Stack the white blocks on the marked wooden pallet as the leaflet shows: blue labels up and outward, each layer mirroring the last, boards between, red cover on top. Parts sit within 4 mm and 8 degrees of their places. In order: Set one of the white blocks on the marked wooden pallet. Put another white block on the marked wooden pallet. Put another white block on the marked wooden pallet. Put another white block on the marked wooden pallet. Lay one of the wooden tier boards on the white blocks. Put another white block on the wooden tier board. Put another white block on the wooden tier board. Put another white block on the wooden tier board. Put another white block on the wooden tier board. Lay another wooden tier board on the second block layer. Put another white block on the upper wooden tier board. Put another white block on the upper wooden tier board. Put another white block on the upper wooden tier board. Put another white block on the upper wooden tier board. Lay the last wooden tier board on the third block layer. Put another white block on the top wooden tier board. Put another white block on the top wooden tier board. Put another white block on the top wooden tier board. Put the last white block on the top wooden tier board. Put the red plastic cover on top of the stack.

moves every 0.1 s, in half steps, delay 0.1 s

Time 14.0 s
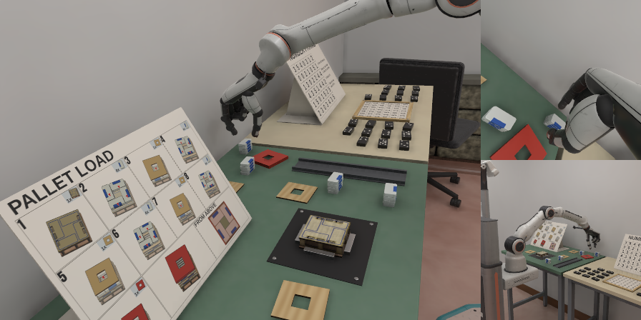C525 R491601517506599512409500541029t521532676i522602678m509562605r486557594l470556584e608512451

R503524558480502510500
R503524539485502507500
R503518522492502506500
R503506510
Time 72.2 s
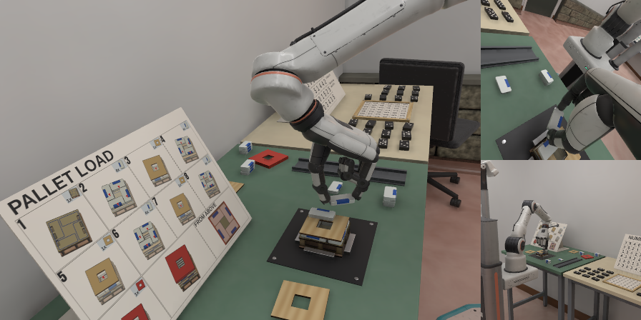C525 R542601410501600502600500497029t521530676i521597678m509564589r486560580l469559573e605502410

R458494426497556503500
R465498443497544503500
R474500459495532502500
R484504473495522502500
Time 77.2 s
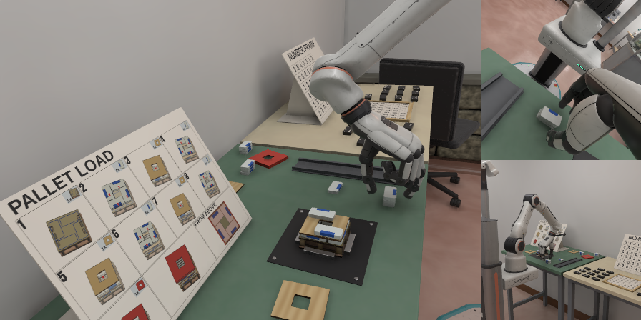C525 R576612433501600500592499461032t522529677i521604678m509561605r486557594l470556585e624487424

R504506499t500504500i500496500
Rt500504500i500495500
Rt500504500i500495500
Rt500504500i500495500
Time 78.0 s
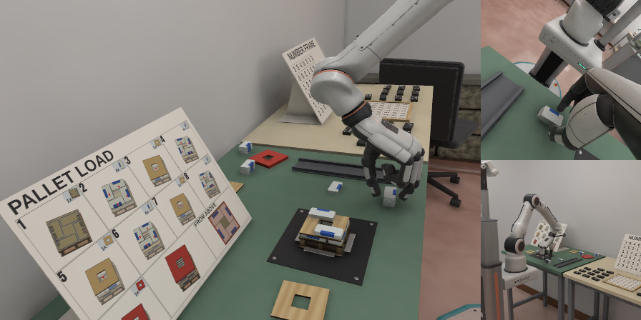C525 R576613433500600500592500461018t522538677i522593678m509561605r486557594l470556585e624487424

Rt500504500i500495500
Rt500505500i500494500
R502496501t499505500i500494500
R502486501t500505500i501494500
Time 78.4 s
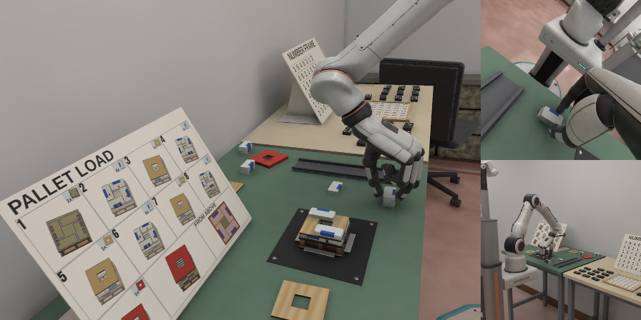C525 R576613433500600500592500461010t522543677i522587679m509561605r486557594l470556585e624487424

R500474500500496500500t500502499i500497499r500500499
R493466495500484500500t501506498i501494498m500500498r500501497l500500498
R484464490500468500500t501510497i501490496m500500495r500500496l501500496
R470468483500444500500r500500496l501501496
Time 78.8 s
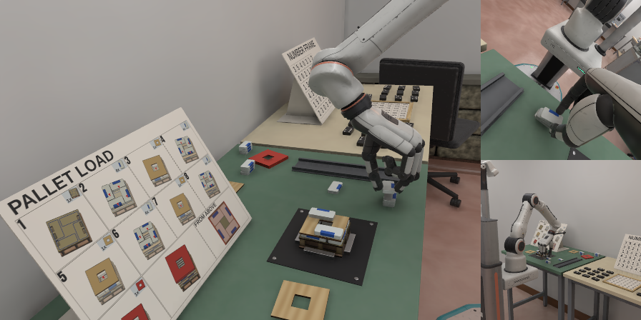C525 R574607432500600500596500473009t521543677i522585678m509562603r486557591l470556583e626486422

R459474477500424500500t501511497i501490497m500500495r500500496l501501496
R452480473503412499500t501512497m500500496r499500496l501501496
R449484470503408499500m500500496r499500496
R447488469502406501500m500500496r500501496l500501497
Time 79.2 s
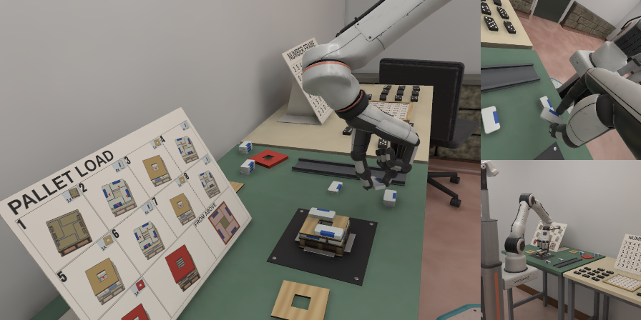C525 R564602427501600499593500536009t521544676i522585678m509562597r486557586l470557578e624486413

R449488471502406501500m500500496r500501496l500501497
R449486471501406503500m500500496r500501496l500501497
R449486471501404503500m500500496r500501496l500501497
R450486472501404503500
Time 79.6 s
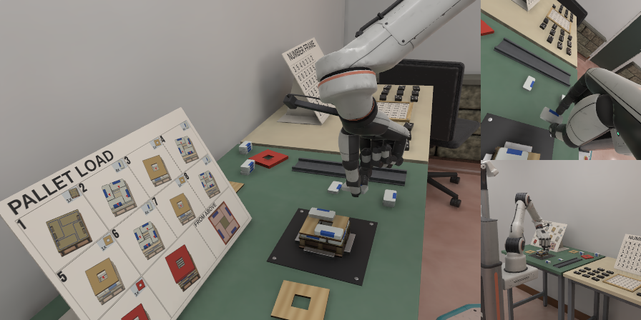C525 R552599420501600500547500589009t521544676i522585678m510562592r486558582l469558574e629484405

R451486470499406502500m500501497r499502498l500501498
R451484470499406504500
R450484472501406504500
R450486472501408504500m499501499r500502499
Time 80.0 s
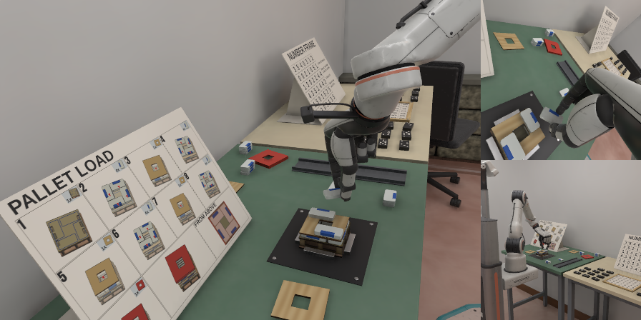C525 R540597414502600500476500597009t521544676i522585678m510563590r486560580l469559572e638479405

R452488473499412504500
R456490474497416503500
R461494478496424505500
R468500482498438506500
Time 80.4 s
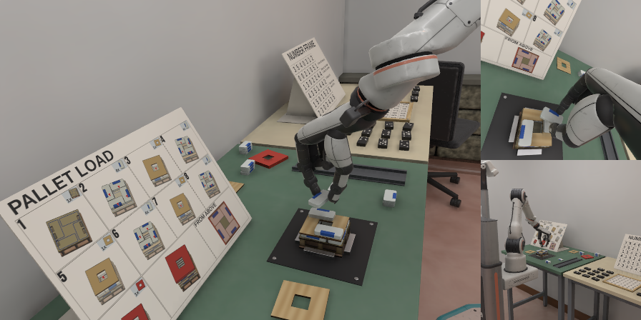C525 R529596407502600501420501560010t521544676i522585678m509564589r486561579l469559572e644477408

R477504488498454506500
R486508493499470504500
R492510497497484503500
hold
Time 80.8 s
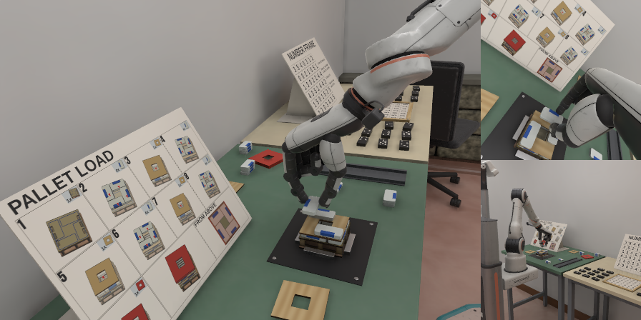C525 R526598405501600501410501543010t521544676i522585678m509564589r486561579l469559572e644477409

hold
R502498501499500502500
hold
R502500501
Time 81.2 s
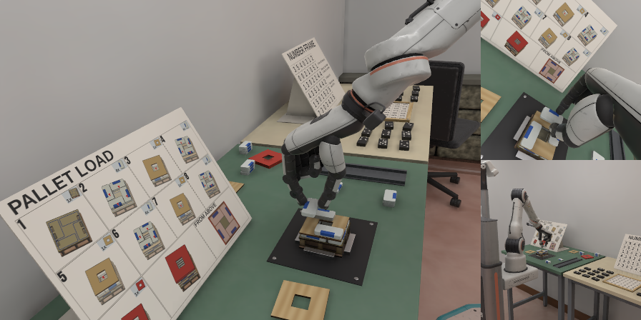C525 R526598405501600500410501543010t521544676i522585678m509564589r486561579l469559572e644477409

R502506501499502502500
R500516500
R500524500500502500500
R502528501
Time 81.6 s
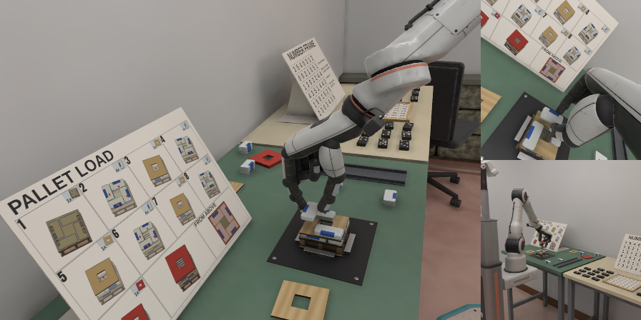C525 R526602405500600500410500544010t521544676i522585678m509564589r486561579l469559572e642478409

R502526501t502511497
R502520501
R504514501
R504510501
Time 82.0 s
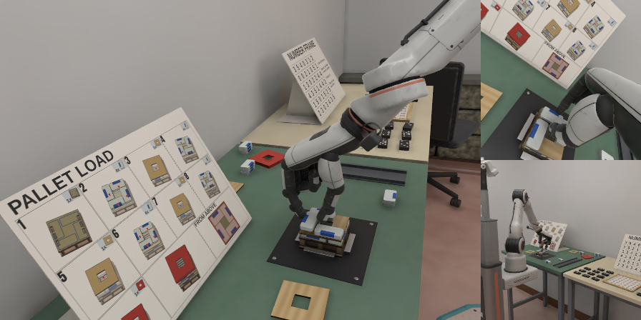C525 R526607405500600500410500544010t522544676i522586678m509564589r486561579l469559572e639479408

R502504501499502502500
hold
hold
hold
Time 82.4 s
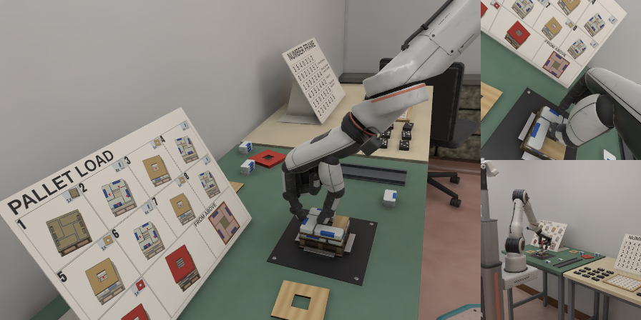C525 R526607405500600500410500545010t522544676i522586678m509564589r486561579l469559572e638479408

Rt501505499i501495499
R504500501t499500500i500499500
R504498501t500499500i500501500
R502496501t500498500i500501500
R502486501t500498500i499502500
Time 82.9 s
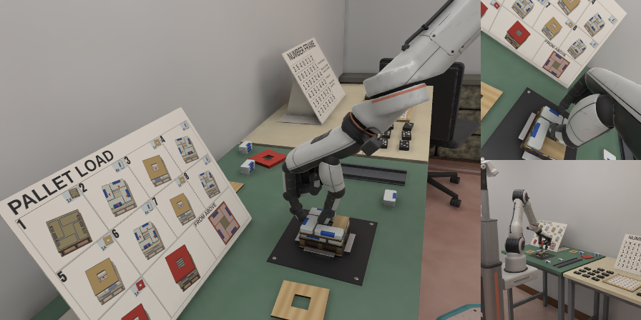C525 R526607405500600500410500545012t522542677i522587678m509564589r486561579l469559572e638479408

R501476503t500497500i499503500
R501466504t500492500i499510500m500499506r500498505l501498504
R498462512t500490500i500512500l500498504
R489462532500498500500t500493500m500498511r500497510l501497508
